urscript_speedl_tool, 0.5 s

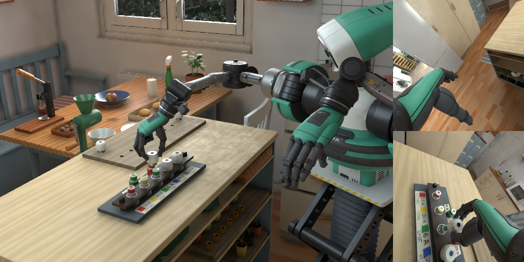R -155 627 1346, 0 100 1, -95 1 -32, 30, tips 15 22 124, 24 67 125, 6 69 125, -10 43 56, -22 41 51. L 218 450 872, 0 100 0, 81 0 59, 96, tips 15 12 123, 21 -106 124, 4 -106 125, -13 -107 122, -28 -104 102. Base. Camera 747, -1 38 93, 100 2 0

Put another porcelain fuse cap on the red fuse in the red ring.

speedl(in_tool([0.000, 0.001, 0.001, 0.00, 0.00, 0.00]), a=5) # right
rq_move(214) # right
set_thumb([0.000, 0.000, 0.000]) # right
set_index([0.000, 0.000, 0.000]) # right
set_middle([0.000, 0.000, 0.000]) # right
set_ring([0.000, 0.000, 0.000]) # right
set_little([0.000, 0.000, 0.000]) # right
speedl(in_tool([0.000, -0.001, 0.000, 0.00, 0.00, 0.00]), a=5) # left
rq_move(0) # left
set_thumb([0.000, 0.000, 0.000]) # left
set_index([0.000, 0.000, 0.000]) # left
set_middle([0.000, 0.000, 0.000]) # left
set_ring([0.000, 0.000, 0.000]) # left
set_little([0.000, 0.000, 0.000]) # left
set_base([0.143, 0.064, 0.097])
